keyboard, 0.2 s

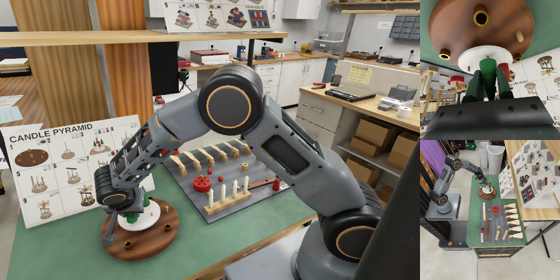R -217 507 520, -3 87 49, -100 0 -6, 26. Base. Camera 622, 1 47 88, 100 -2 0

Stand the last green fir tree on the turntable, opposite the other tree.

> f6 x6
